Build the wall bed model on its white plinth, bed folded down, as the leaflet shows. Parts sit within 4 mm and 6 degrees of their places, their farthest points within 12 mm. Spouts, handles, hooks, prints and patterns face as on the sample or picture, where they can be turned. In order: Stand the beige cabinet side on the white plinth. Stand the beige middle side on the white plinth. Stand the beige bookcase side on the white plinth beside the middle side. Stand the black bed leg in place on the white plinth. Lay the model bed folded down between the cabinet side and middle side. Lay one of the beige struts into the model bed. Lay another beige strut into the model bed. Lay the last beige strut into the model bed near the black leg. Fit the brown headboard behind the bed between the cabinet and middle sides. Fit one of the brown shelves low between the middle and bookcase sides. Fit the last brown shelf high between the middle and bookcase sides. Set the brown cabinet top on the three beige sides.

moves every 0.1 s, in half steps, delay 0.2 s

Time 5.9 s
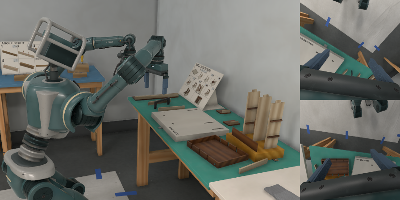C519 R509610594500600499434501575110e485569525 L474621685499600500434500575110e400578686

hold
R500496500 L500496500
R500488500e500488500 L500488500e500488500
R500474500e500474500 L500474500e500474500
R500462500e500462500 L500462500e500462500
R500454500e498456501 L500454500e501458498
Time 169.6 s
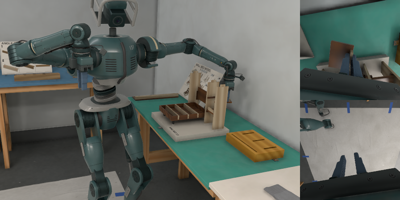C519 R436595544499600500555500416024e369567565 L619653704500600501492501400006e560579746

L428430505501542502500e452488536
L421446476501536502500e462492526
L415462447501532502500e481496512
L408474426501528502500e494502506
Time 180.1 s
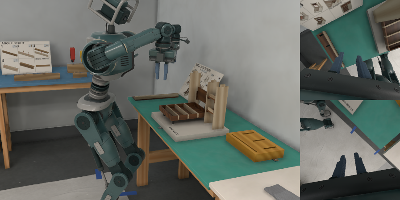C519 R518595593499600499597500475024e450566562 L541613773500600500473500404036e493581821

B500500502
hold
hold
hold
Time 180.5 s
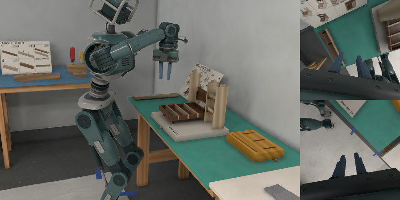C519 R519595594499600499597500476024e455566564 L540613774500600501474500403036e489581824

hold
hold
hold
hold
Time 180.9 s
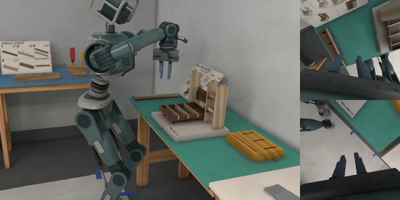C519 R519595594500600499597500476024e456566564 L540613775500600500474500403036e488581824

hold
hold
hold
hold
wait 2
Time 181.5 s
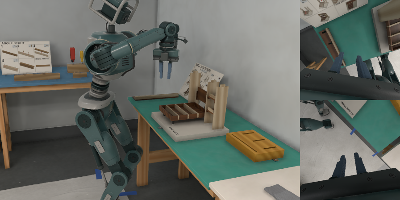C519 R519595594500600499597500476024e456566564 L540613775500600500474500403036e488581824

L495510506500496500500
L491524511500492500500
L484544522500486500500
L476560530500480500500
L469578541500474500500
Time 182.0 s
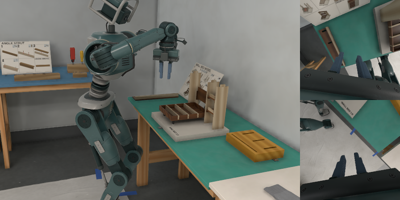C519 R519595594500600499597500476024e456566564 L538617776499600500478500402036e486580825

L464590547500472500500
L461596550500470500500
L461598550500468500500
L461598550500466500500e453484498
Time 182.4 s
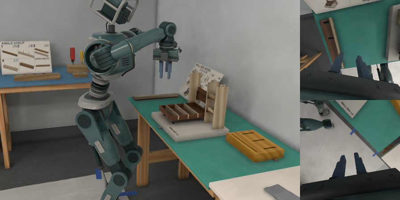C519 R519595594500600499597500476024e456566564 L532634785499600500497500400036e472577827

L461596550500468500500e463488497
L464592547500472500500e477490499
L468586539500476500500
L477572528500482500500
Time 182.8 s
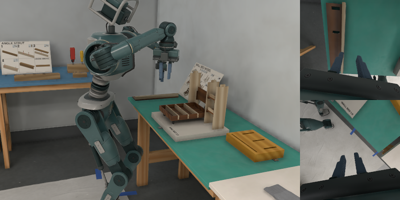C519 R519595594499600499597500476024e456567564 L523655796499600500521500402036e461573827

L485554519500488500500
L493536511
L497520503500496500500
L500508500
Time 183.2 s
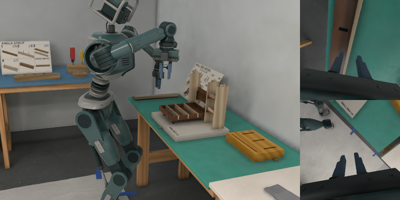C519 R519595594500600499597500476024e456566564 L518670802499600500532500405036e462572827

L502502499
hold
hold
L500508500
L500518500502502499500
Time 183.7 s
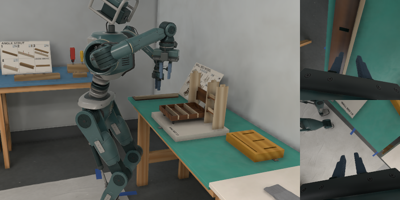C519 R519595594500600499597500476024e456566564 L518671802499600500533500406036e463573827

L500532500
L500544500
L500550500
L500550500
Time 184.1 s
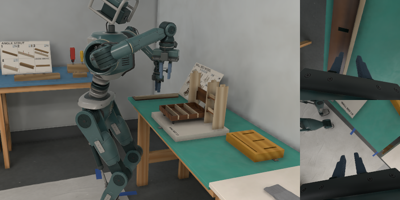C519 R519595594500600499597500476024e456566564 L518677802499600501533501405036e467574827

L500538500
L502524499
L500510500
hold
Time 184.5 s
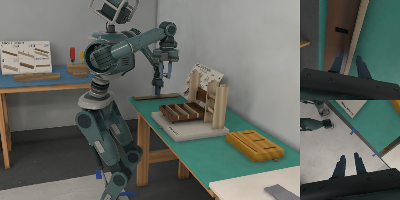C519 R519595594500600499597500476024e456566564 L518685802499600501533501405036e472577827

L501500502
L500500500500500500464
hold
hold
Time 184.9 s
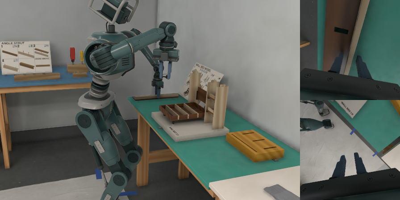C519 R519595594500600499597500476024e456566564 L518686802499600501533501405036e473577827

hold
hold
hold
hold
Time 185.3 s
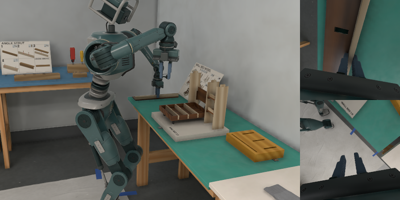C519 R519595594500600499597500476024e456566564 L518686802499600501533501405012e473577827

hold
L500492500
L502482499
L503464497502504499500
L505446490502508499500e471488501
L513428479500514500500e466494500
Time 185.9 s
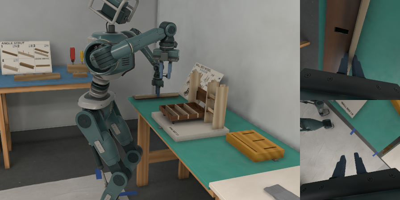C519 R519595594499600499597500476024e456566564 L518683802499600501532501405012e472577827

L519416467500520500500e473494500
L524410457500526500500
L529406451500530500500
L532404448500534500500
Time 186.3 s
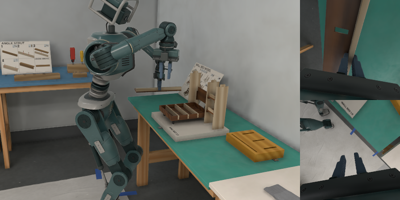C519 R519595594499600499597500476024e456567564 L521668797499600501521501402012e466575827

L532406448500534500500
L532406448500534500500
L532406446500534500500
L534404446500534500500
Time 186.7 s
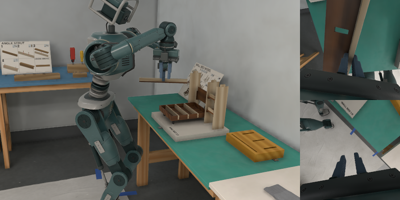C519 R519595594500600499597500476024e456566564 L528648786499600501496501400012e468576828

L534404446500534500500
L532406446500534500500
L532408446499534498500
L534418441499532498500e593508469
